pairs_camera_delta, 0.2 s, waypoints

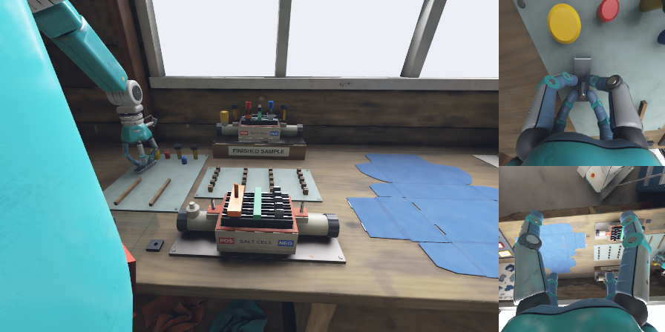R 253 -200 52, 0 88 47, -61 -37 70, 126, tips 0 -73 123, 72 0 123, 0 72 123, -72 0 123. L -349 -17 671, 0 88 47, 86 -24 44, 22, tips 0 18 123, 18 0 123, 0 -17 123, -18 0 123. Base. Head 53 28. Camera 328, 0 -88 -47

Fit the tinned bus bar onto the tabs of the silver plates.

R: position x=+0 y=+0 z=+0 middle middle_x=+0 middle_y=+0 middle_z=+0 | L: position x=+0 y=+2 z=+1 rotation rx=+0.0 ry=-0.8 rz=-0.2 grip=-1 thumb thumb_x=+0 thumb_y=+0 thumb_z=-1 index index_x=+0 index_y=+0 index_z=+0 middle middle_x=+0 middle_y=+0 middle_z=+0 ring ring_x=+0 ring_y=+0 ring_z=-1 | base forward=+0 left=+0 turn_left=+0.0
